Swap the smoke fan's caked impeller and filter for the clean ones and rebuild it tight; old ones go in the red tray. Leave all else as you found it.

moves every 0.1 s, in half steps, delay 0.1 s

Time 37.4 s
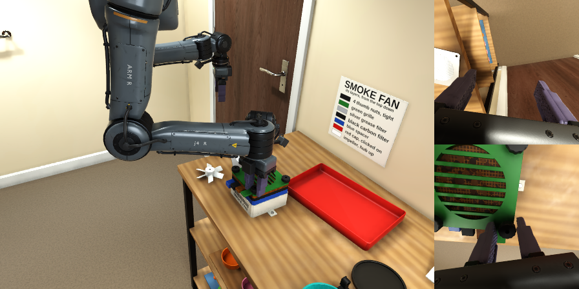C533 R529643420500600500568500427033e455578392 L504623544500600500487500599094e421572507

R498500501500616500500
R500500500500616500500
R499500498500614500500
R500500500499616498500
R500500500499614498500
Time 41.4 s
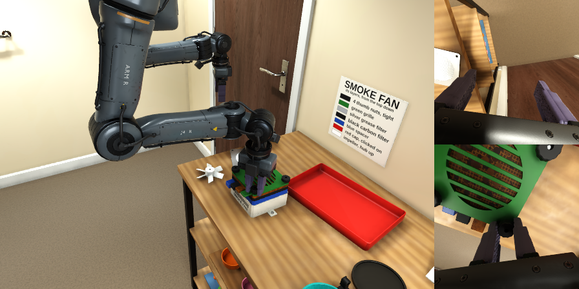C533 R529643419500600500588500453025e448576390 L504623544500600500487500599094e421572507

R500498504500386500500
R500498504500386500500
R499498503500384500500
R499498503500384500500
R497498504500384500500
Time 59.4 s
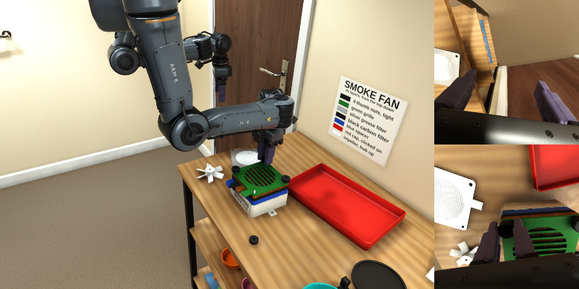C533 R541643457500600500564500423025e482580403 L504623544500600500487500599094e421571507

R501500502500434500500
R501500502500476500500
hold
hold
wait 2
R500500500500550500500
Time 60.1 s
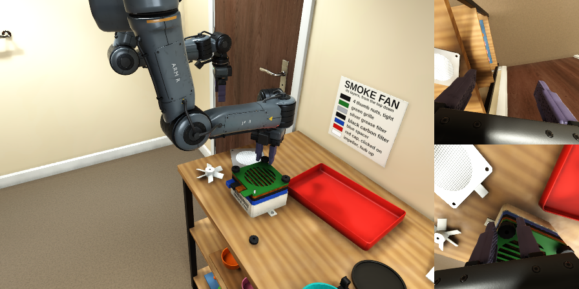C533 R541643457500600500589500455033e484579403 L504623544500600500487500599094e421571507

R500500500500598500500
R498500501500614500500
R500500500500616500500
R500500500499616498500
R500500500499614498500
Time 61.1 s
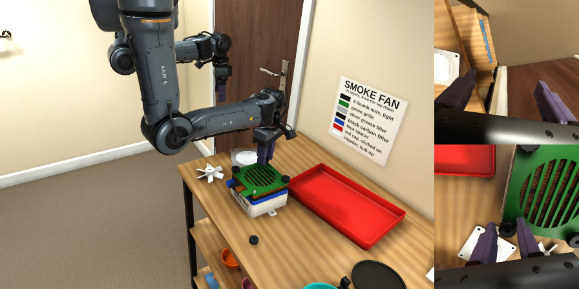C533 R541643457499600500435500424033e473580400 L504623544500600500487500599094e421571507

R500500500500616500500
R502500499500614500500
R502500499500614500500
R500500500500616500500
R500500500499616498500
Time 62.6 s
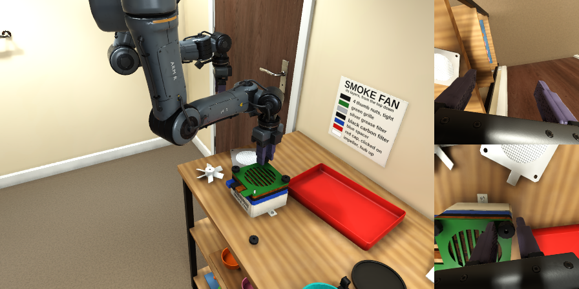C533 R541643457500600501584500554033e477579409 L504623544500600500487500599094e421571507

R500500496500614500500e503500496
R500500500500616500500e501500497
R500500500500616500500e501500497
R499500498500616500468e499500498
R500500500500616500500e500500500
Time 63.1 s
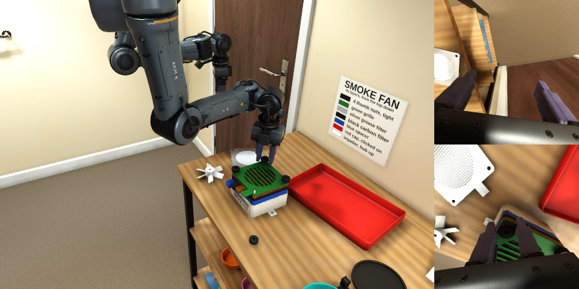C533 R541643457500600500591500459033e478580409 L504623544500600500487500599094e421572507

R500500500500608500500e500498504
R501500502500568500500
R500500500500516500500
R501500502500454500500
R501500502500406500500
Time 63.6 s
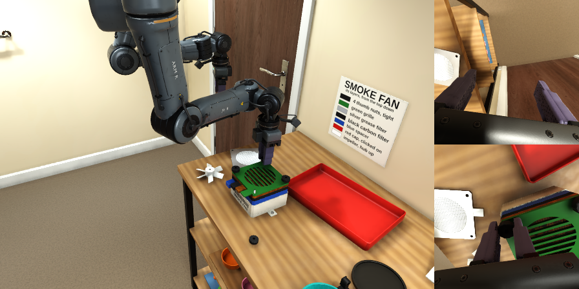C533 R541643457500600500531500405025e478579410 L504623544500600500487500599094e421571507

R501500502500386500500
R500500500500384500500
R501498502500384500500
R501498502500384500500
R501498502500384500500
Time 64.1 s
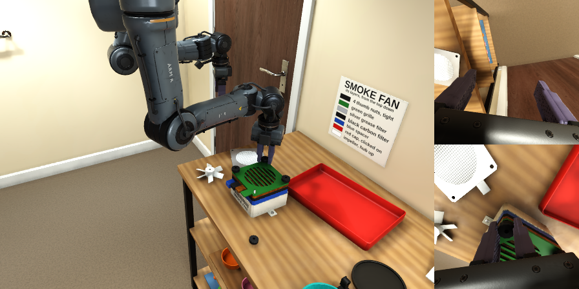C533 R541643457500600500597500476025e475580403 L504623544500600500487500599094e421571507

R501498502500384500500
R501498502500386500500
R501498502500386500500
R501498502500384500500
R501498502500384500500
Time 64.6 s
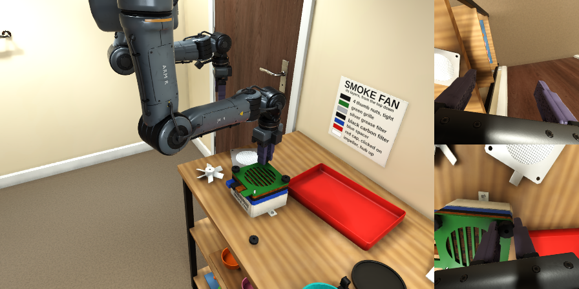C533 R541643457500600500565500576025e472580400 L504623544500600500487500599094e421571507

R501498502500384500500
R501498502500384500500
R501498502500386500500
R501498502500384500500
R501496502500384500500
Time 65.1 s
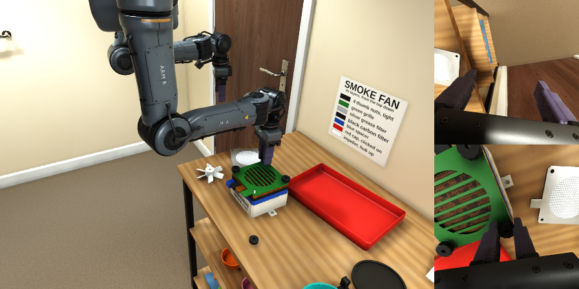C533 R541643457500600500461500592025e472580399 L504623544500600500487500599094e421571507

R501496502500386500500
R501496502500386500500
R501496502500384500500e524500513
R501496502500384500500
R501496502500384500500
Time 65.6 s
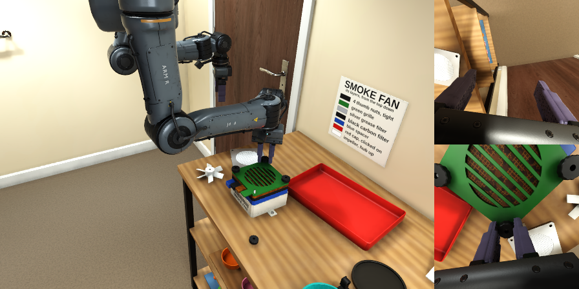C533 R541643457500600500400500507025e476580401 L504623544500600500487500599094e421571507

R501496502500384500500
R501496502500384500500e520498510
R501496502500384500500e507498506
R501496502500386500500e501500506
R500496500500386500500e496500506
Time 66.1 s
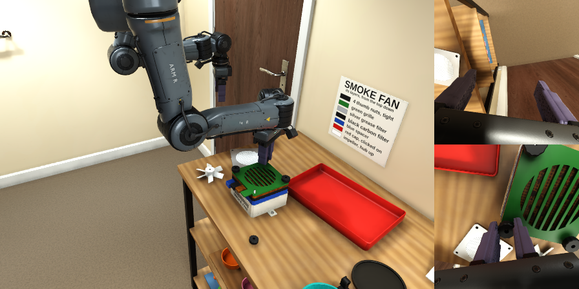C533 R541643457500600500450500413025e482580403 L504623544500600500487500599094e421571507

R500500500500392500500e498500501
R500500500500432500500
R500500500500476500500
hold
hold
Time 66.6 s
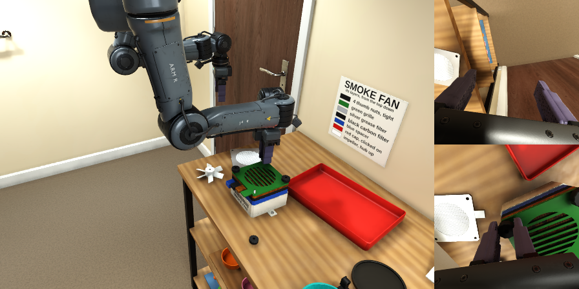C533 R541642457500600500521500402025e482580404 L504623544500600500487500599094e421571507

R500486500500526500500
R500476496500554500500
R496482478500576500500
R494494445500590500500
R490498414500596500500
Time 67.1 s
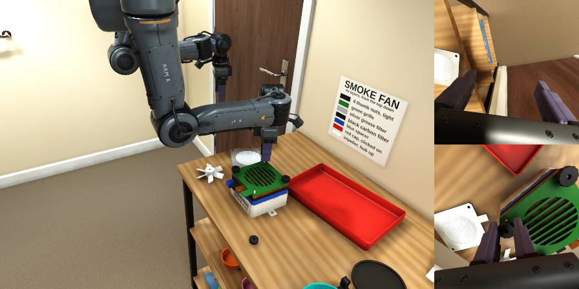C533 R541639455500600500486500401025e475580407 L504623545500600500487500599094e421571507

R488500395499598498500
R486500387499598498500
R488500386500596500500
R488504386498596501500
R489514388498596501500
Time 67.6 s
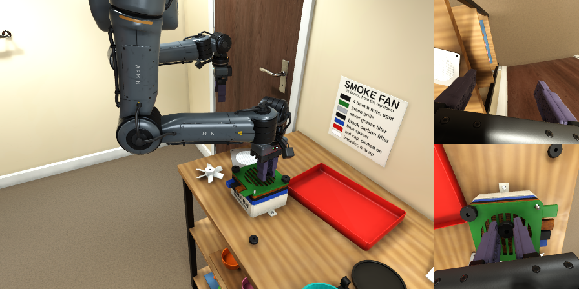C533 R538639427500600501412500453025e457579400 L504623544500600500487500599094e421572507

R488542386500598500500
R486570387500598500500
R486586387497596499500
R489588392497596499500
R491576416500596500500
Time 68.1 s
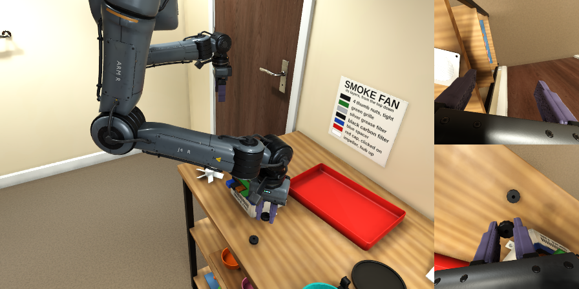C533 R534653396500600501410500544025e448577395 L504623544500600500487500599094e421571507

R496558449500594500500
R499538479497580499500
R500520496497562499511
R501508502500534500500
hold
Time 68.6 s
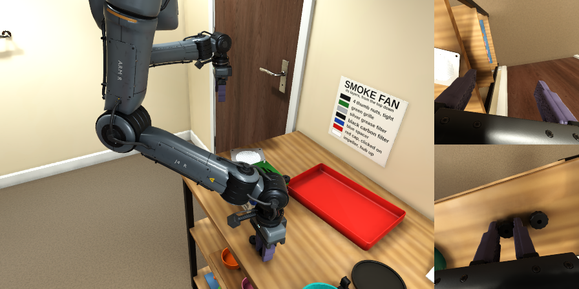C533 R532666382500600500469500595025e450578399 L504623544500600500487500599094e421571507

R501500502
hold
hold
hold
R500478500500528500500
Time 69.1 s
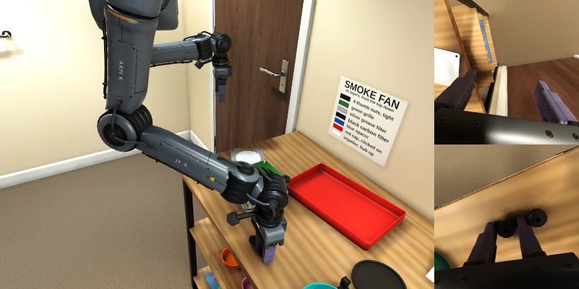C533 R533667383500600500473500596036e451578400 L504623544500600500487500599094e421571507

R501454502500558500500
R506434517500584500500
R514420535500602500500
R530414563500608500500
R538418586500608500500
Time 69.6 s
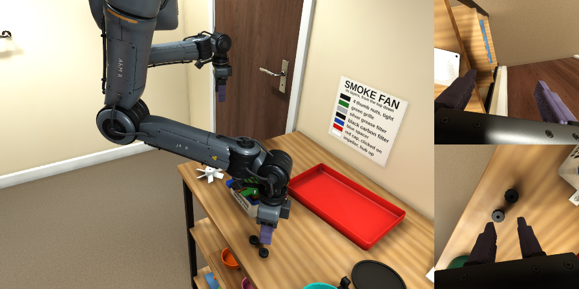C533 R535651388500600500542500591036e448577406 L504623544500600500487500599094e421571507

R541438596500608500500
R540460598501610502500
R540480598503610501500
R541496596502610499500
R541500596500610500500
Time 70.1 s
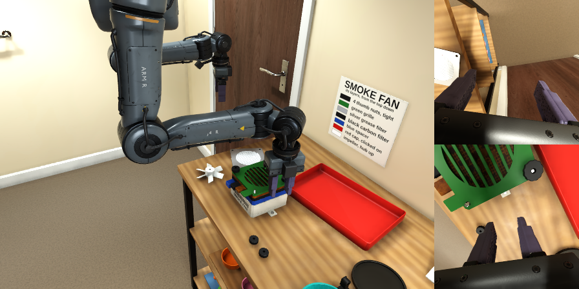C533 R545638412500600500598500520036e462579391 L504623544500600500487500599094e421571507

R539500588501610502500
R529500561500608500500
R514504538500608500500e530498530
R505516515502610499500e496500537
R500528504502608499500e484502545
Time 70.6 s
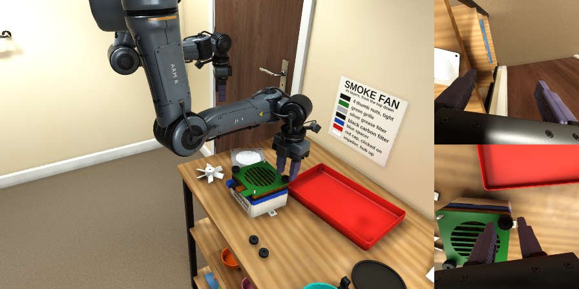C533 R554639432500600500567500425036e481580397 L504623544500600500487500599094e421571507

R499524503500590500500e487500537
R500514500500570500500e495498527
R501508497500540500500
hold
hold
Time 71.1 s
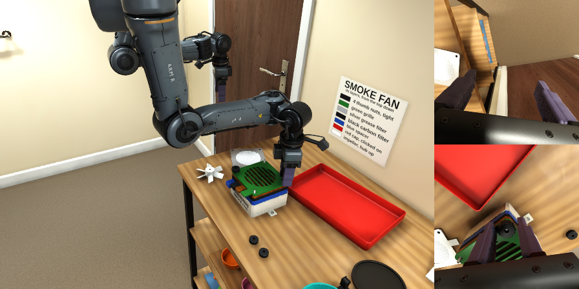C533 R554644432500600501498500400036e479580407 L504623544500600500487500599094e421572507

hold
R500500500500498500464
hold
hold
hold
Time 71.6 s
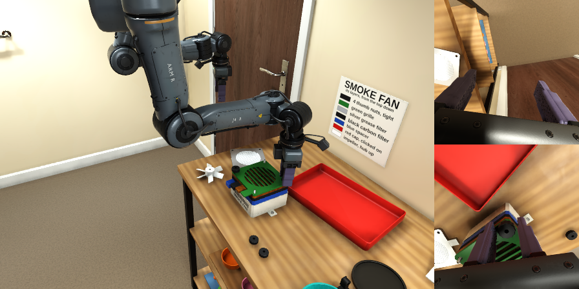C533 R554644432500600500499500400036e479580407 L504623544500600500487500599094e421572507

hold
hold
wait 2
R502500499500474500500
R502500499500428500500
R502500499500394500500
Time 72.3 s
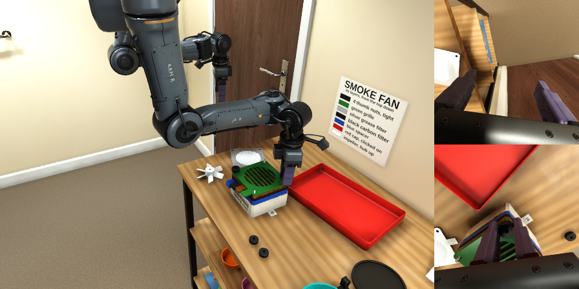C533 R554644432500600500501500400025e478580406 L504623544500600500487500599094e421572507

R500500500499382498500
R500500500499382498500
R500500500500384500500
R501500502500384500500
R501500502500382500500
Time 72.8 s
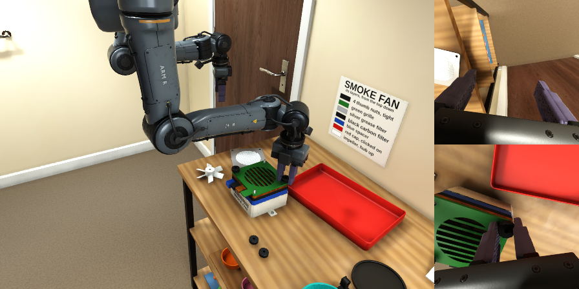C533 R554644432500600500590500456025e473580401 L504623544500600500487500599094e421572507

R501500502500382500500
R501500502500384500500
R501500502500386500500
R501500502500384500500
R501500502500384500500
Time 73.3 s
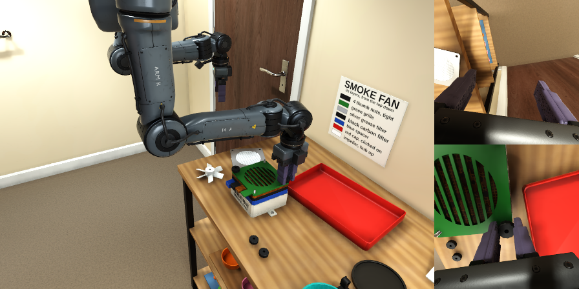C533 R554644432500600500579500561025e470580399 L504623544500600500487500599094e421572507

R501500502500384500500
R501500502500384500500
R501500502500384500500
R501500502500384500500
R501500502500384500500
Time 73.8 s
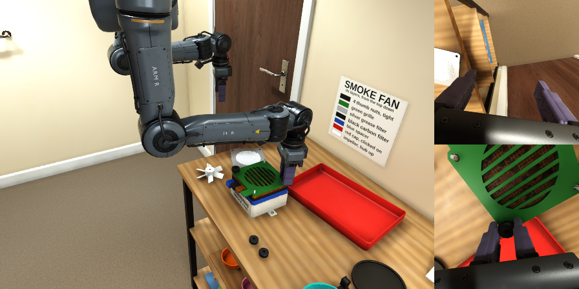C533 R554644432500600500480500598025e471580398 L504623544500600500487500599094e421572507

R501500502500386500500
R500500500500386500500e524498504
R500500500500384500500
R500500500500384500500
R501500502500384500500
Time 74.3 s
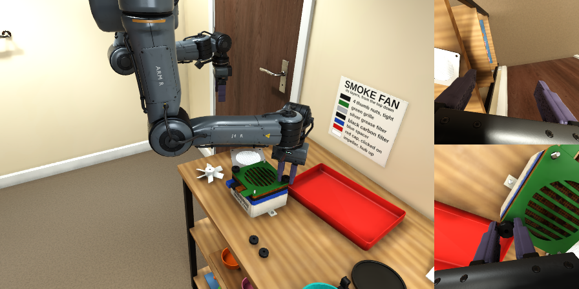C533 R554644432500600500404500527025e476580399 L504623544500600500487500599094e421572507

R500500500500384500500
R500500500500384500500e518498500
R501500502500384500500e503500501
R501500502500386500500e501500502
R501500502500386500500e501500502
